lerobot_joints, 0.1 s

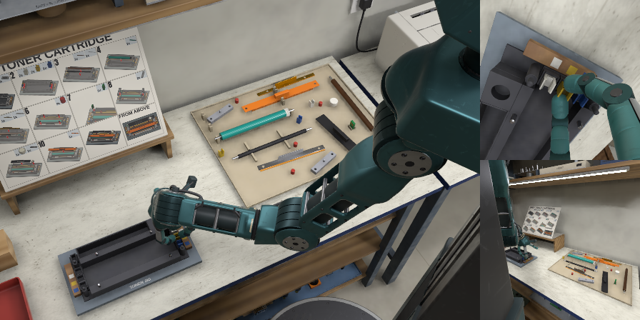R joints -21 17 75 -35 -73 -123, 497 94 53, -5 -6 -100, -84 54 1, 84, tips 0 -122 127, 12 7 153, -12 7 152. Torso joints 771. Base. Camera 36 581 1252, 30 -51 -80, -85 -53 3
{"j1.pos": -21.5, "j2.pos": 17.1, "j3.pos": 75.0, "j4.pos": -34.9, "j5.pos": -72.7, "j6.pos": -122.8, "grip.pos": 57, "thumb_x.pos": 0.0, "thumb_y.pos": -122.4, "thumb_z.pos": 126.6, "index_x.pos": 11.8, "index_y.pos": 6.8, "index_z.pos": 152.8, "middle_x.pos": -12.2, "middle_y.pos": 7.1, "middle_z.pos": 151.7, "t1.pos": 770.7, "forward.pos": 0.0, "left.pos": 0.0, "turn_left.pos": 0.0}

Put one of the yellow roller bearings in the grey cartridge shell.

{"j1.pos": -21.5, "j2.pos": 17.0, "j3.pos": 75.2, "j4.pos": -35.0, "j5.pos": -72.6, "j6.pos": -122.8, "grip.pos": 66, "thumb_x.pos": 0.0, "thumb_y.pos": -123.0, "thumb_z.pos": 126.9, "index_x.pos": 20.8, "index_y.pos": 11.8, "index_z.pos": 151.8, "middle_x.pos": -21.2, "middle_y.pos": 12.1, "middle_z.pos": 150.7, "t1.pos": 770.7, "forward.pos": 0.1, "left.pos": 0.0, "turn_left.pos": 0.0}
